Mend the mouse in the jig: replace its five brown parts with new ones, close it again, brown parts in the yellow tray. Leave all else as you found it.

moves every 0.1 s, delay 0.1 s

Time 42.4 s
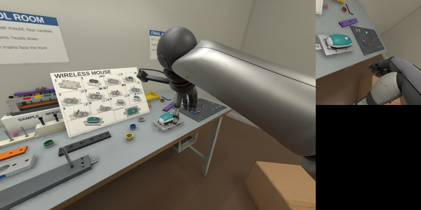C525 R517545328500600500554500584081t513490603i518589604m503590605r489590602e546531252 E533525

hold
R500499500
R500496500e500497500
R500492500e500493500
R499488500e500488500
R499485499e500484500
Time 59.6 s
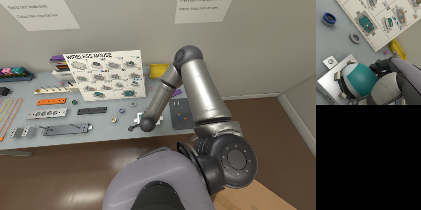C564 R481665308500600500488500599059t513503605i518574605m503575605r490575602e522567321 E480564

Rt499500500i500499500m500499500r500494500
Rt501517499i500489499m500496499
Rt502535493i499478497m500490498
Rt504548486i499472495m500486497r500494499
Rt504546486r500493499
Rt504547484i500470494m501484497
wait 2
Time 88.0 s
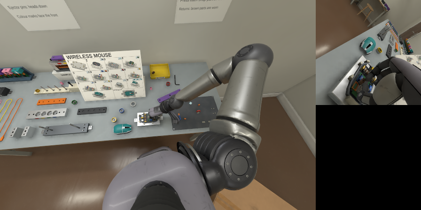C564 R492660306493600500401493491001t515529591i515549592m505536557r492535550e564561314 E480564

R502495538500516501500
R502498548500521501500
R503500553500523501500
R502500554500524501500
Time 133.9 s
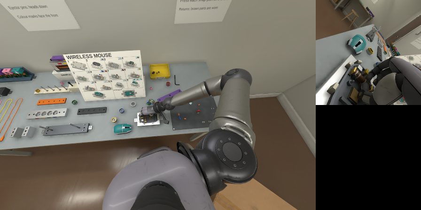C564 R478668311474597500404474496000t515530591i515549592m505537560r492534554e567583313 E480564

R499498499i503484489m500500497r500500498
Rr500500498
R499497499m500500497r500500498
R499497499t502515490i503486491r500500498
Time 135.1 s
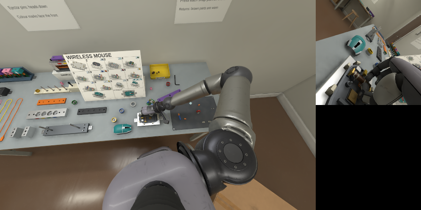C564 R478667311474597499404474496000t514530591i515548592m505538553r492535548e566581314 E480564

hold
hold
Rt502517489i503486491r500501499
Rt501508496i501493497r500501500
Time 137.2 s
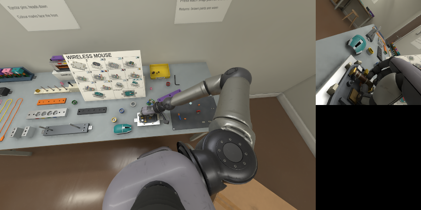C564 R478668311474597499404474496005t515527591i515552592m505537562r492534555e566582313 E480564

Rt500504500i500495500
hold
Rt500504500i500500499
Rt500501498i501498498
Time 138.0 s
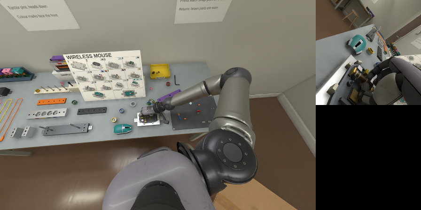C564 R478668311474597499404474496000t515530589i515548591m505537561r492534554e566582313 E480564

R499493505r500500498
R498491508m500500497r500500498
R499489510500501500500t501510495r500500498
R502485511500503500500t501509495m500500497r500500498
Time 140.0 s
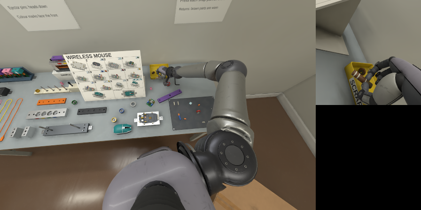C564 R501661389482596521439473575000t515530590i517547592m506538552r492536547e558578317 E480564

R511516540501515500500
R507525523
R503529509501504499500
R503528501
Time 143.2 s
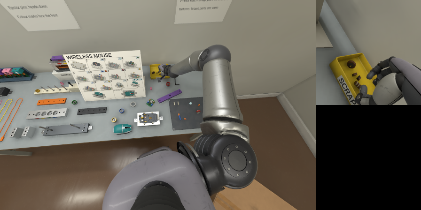C564 R502661389490597521461476589008t515525591i514554592m506536562r492534555e541565321 E480564

R486500430494508497500
R485501430494508498500
R484501430494507498500
R484500430494507498500
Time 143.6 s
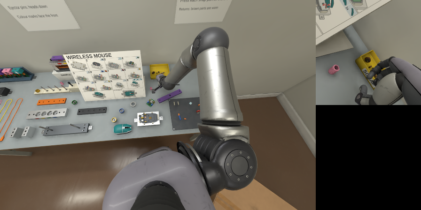C564 R498661365495599516470483594008t515525591i514554592m506536562r492534555e532553319 E480564

R484500430494507498500
R484499431494508498500
R484500431494508499500
R484500432494508499500
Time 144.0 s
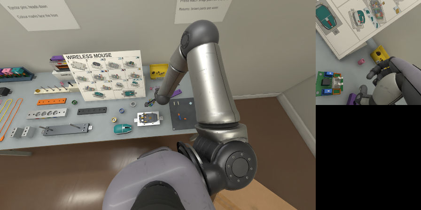C564 R493661341498600510478490597008t515525591i514554592m506536562r492534555e522549317 E480564

R485502434494507499500
R486504438494507499500
R489508451495505499500
R492511467
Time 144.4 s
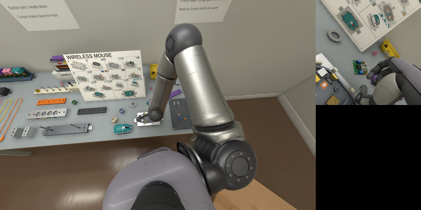C564 R489661318500600503488497599008t515525591i514554592m506536562r492534555e512550315 E480564

R496510483498502500500
hold
R499502498
R499500499500500500500
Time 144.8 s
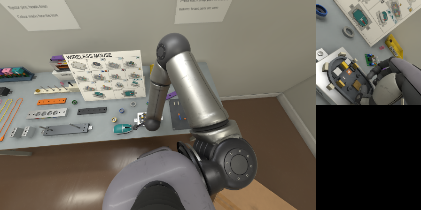C564 R487664309500600500491500600008t515525591i514554592m506536562r492534555e508555315 E480564

hold
Rt499501500i500499500
R500502500
R500506500
R500510500501499500500
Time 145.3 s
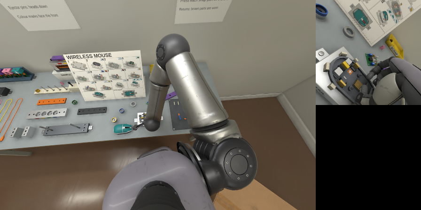C564 R487665309500600500491500600007t514525591i515554592m506536562r492534555e508555315 E480564

R499511500
R499510500
R499507500500500500500
R500504500
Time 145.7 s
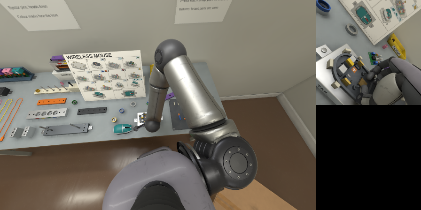C564 R486669309500600501490499599007t514525591i515554592m506536562r492534555e506559315 E480564

hold
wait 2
Rt501504500i501494500
hold
Rt500503500
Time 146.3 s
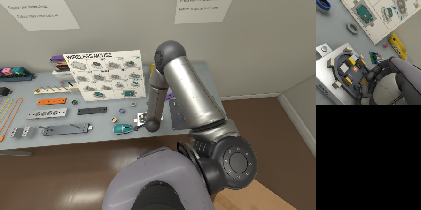C564 R487670309500600500490500600006t514526591i515553592m506536562r492534555e506560315 E480564

Rt500498499i500498499
Rt500501498i500496497m500500499r500500499
Rt500503498i501495497m500500497r500500497
hold
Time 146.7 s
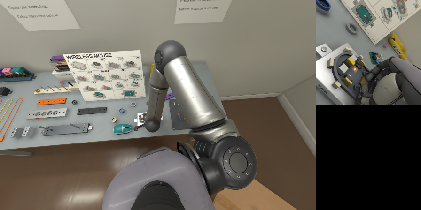C564 R487669310500600500490500600004t515526591i515549592m506536562r492534555e506560315 E480564

Ri501496498m500500497
R499498499t501504498m500500497r500500498
R499494499r500500498
R500488501m500500497r500500498
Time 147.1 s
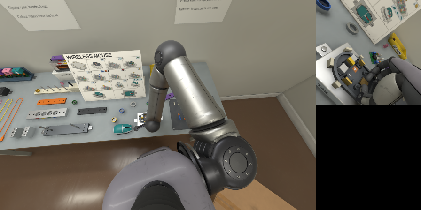C564 R487669309500600500490500600004t515526591i516549592m506537558r492534552e506560315 E480564

R500480505
R502476515501500500500t500504498r500501498e516473499
R503480532501499500500m500501498
R506487549502498500500
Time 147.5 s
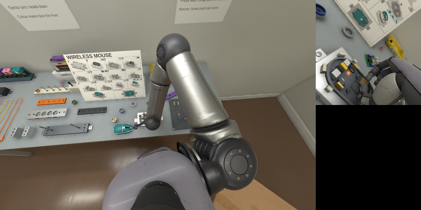C564 R487664311500600500490500599004t515526590i516549592m506537555r492534550e509554315 E480564

R507494561503498500500
R508497565503498500500
R507499567503498500500
R508499567503497500500
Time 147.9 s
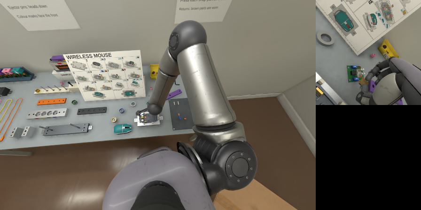C564 R489661331500600503488497599004t515526590i516549592m506538554r492535549e516548315 E480564

R508499567503497501500
R508499567503497501500
R508499567503498501500
R508499567504498500500
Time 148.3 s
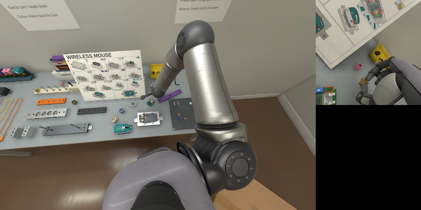C564 R491661355499600506485494599004t515526590i516549592m506538554r492535549e521549317 E480564

R507499567504498500500
R507499566504498500500
R508499566503498501500
R508501564503498501500
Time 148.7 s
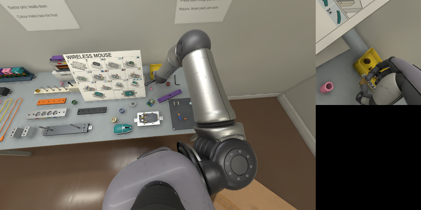C564 R494661379498600510482490598004t515526590i516549592m506538554r492535549e522556319 E480564

R508505559503498500500
R505512549503498500500
R502520532
R500527515
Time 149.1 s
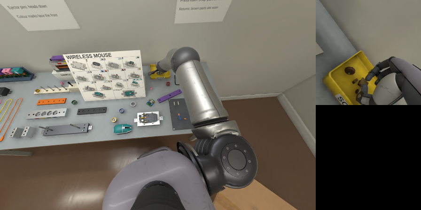C564 R497663400498599512480488597004t515526590i516549592m506538554r492535549e519571320 E480564

R499527504
R499522500
R499512499
R499505499501500500500
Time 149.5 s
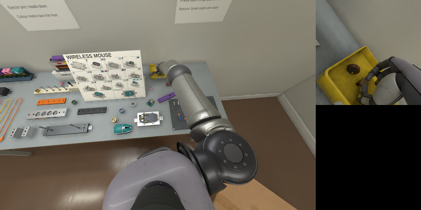C564 R497672404497599513479487597004t515526590i516549592m506538554r492535549e517586318 E480564

Ri500496499r500501499
Rt500502500i500498500
Rt500503502i500498502m500499509r500498507
Rt499503502i500498502
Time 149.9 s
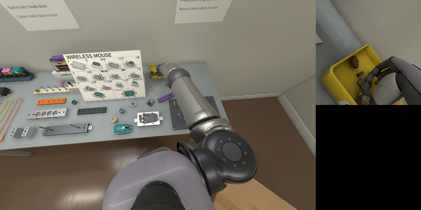C564 R496673404497599513479486597000t515530589i516544590m506538554r492536548e517588318 E480564

Rt499503501i500498501
Rt499504500
Rt500504500
Rt500501499i500498498
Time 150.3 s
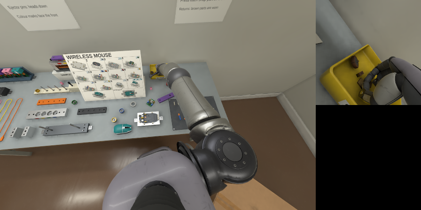C564 R496673404497599514479486597000t514533590i516543592m506536562r492533555e517588318 E480564

Rt500498499i500500499
Rt500494500i499505500
Rt501492500i499510500
Rt501493500i499510500
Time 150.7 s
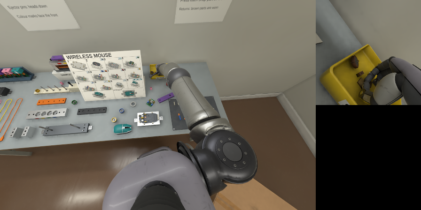C564 R497673404497599513479486597000t514532590i516544591m506537563r492533555e517588318 E480564

Rt500493501
Rt500496500
Rt500498500
R500498499
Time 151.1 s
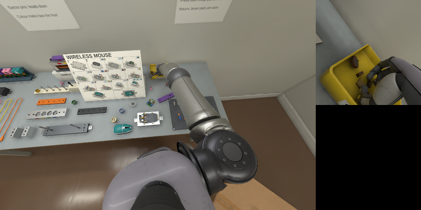C564 R497673404497599514479486597008t515524590i515554591m506537563r492533555e517588318 E480564

R500493499
R500486499t500501500
R501475498
R502467496499499500500
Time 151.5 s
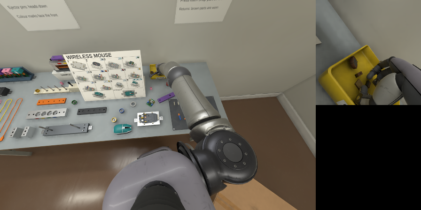C564 R497672404497599514479486597009t515524590i515554591m506537563r492533555e517586318 E480564

R511468486496496499500
R521475474491491498500
R532484462488488497500
R538490454486485496500
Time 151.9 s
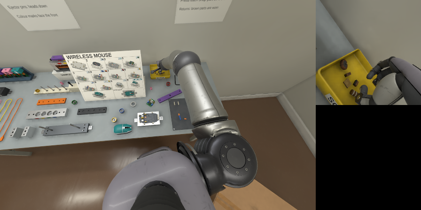C564 R501662400498600509475490596008t515525590i515554591m506537563r492533555e523570321 E480564

R540494450487484495500
R541496449489483495500
R542498448491483496500
R543499448493484497500
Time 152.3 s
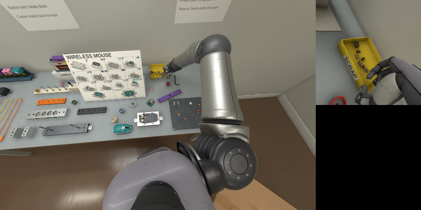C564 R514659384503600495458506590008t515525590i515554591m506537563r492533555e540558320 E480564

R543500447495484498500
R543500447498484499500
R542500447500484500500
R543501448502484502500
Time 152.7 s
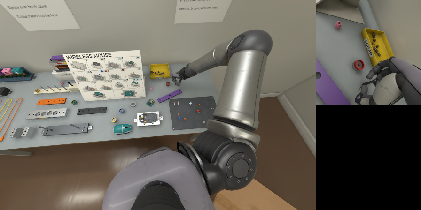C564 R530659366508599490441512580008t515525590i515554591m506537563r492533555e560552314 E480564

R543502448503484504500
R542504449505484505500
R536511454505486506500e554525447
R528520461504488506500
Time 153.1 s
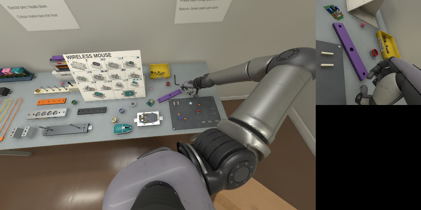C564 R545660349506600495427507567008t515525590i515554591m506537563r492533555e583555298 E480564

R517524474503492504500
R508523486
R503516494500498500500
R501508498
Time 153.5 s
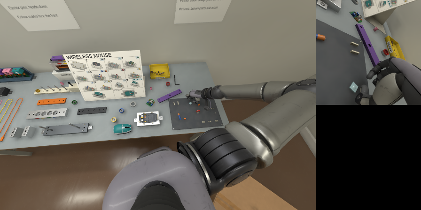C564 R553667339500600500419500559008t515525590i515554591m506537563r492533555e594565286 E480564

hold
hold
hold
hold
hold
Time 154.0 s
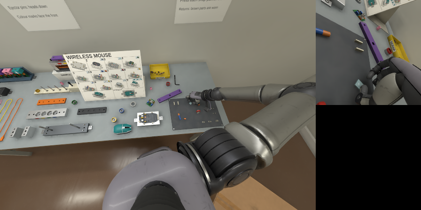C564 R553669338500600500419500558008t515525590i515554591m506537563r492533555e595567286 E480564

R498499501
hold
hold
hold
R499505500501499500500
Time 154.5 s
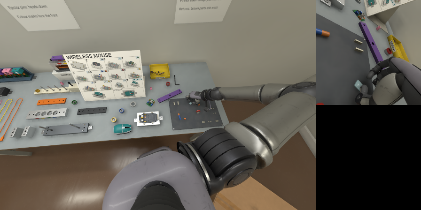C564 R553669338500600500419500558008t515525590i515554591m506537563r492533555e594567286 E480564

R499511500501498500500
R499514500
R500511500
hold
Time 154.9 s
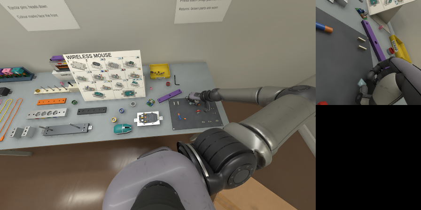C564 R553673339500600500418500557008t515525590i515554591m506537563r492533555e595571286 E480564

hold
hold
hold
Rt500504500i501495500
hold
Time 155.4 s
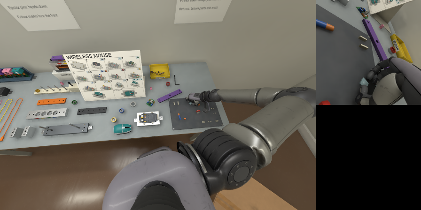C564 R553674339500600500418500557008t515525590i515554591m506537563r492533555e595572286 E480564

Ri500495500
Rt500502500i500495500
Rt500499499i500499499
Rt500501499i501497498m500500498r500501498
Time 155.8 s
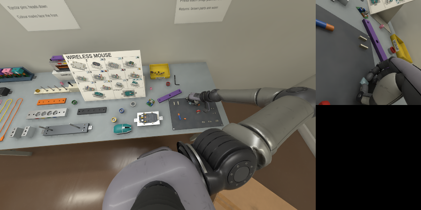C564 R553674339500600501418500557003t515527591i515550592m506537563r492533555e595572286 E480564

R499497499t500502498i501497497m500500497r500500497
R499492499t500504498i500496498
R494483498500501500500i500496499m500500497r500500498
R487474495500504500500m500500497r500500498
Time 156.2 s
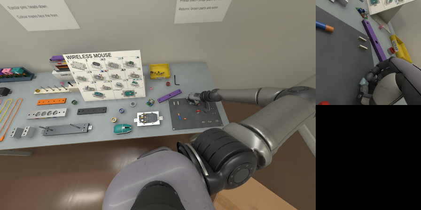C564 R553673338500600500418500557004t515526590i516549591m506537560r492534553e595572286 E480564

R475472490500509500500r500500498
R462478483500515500500m500500497r500500498
R450486478500519500500
R442492475500521500500
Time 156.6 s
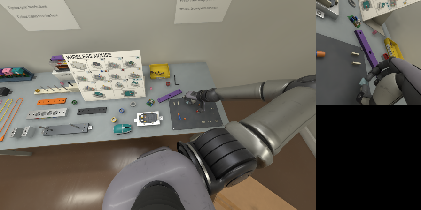C564 R543664335500600501425499566004t514526590i515549592m506537557r492534551e593562287 E480564

R439495475499522500500m500501498r500501498
R439497474499522500500
R440497474500523500500
R440496474500523500500
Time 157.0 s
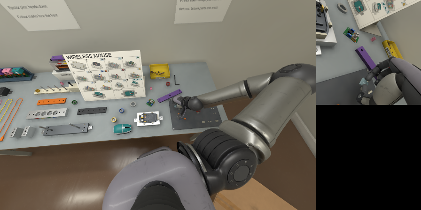C564 R523662326500600500445500584004t514526590i515549592m506538554r492535549e587562296 E480564

R439496475500523500500
R437496475500522501500
R439498475501521501500
R443500475501520501500
